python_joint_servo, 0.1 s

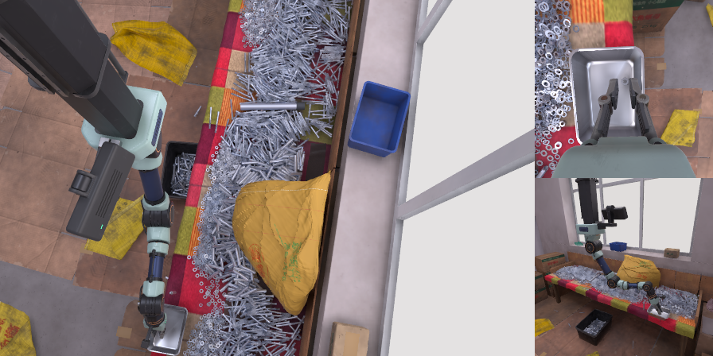R joints -9 24 75 -5 -70 -170, 593 78 57, 50 0 -87, 0 -100 0, 18. Torso joints 14. Base. Camera 339 441 1835, -22 -4 -97, -18 98 0
arm.servo_j([-0.163, 0.417, 1.314, -0.087, -1.214, -2.971])
arm.gripper.move(0.018)
torso.move(0.014)
base.move(0.000, 0.000, 0.000)

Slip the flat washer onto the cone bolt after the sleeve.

arm.servo_j([-0.162, 0.424, 1.290, -0.087, -1.196, -2.971])
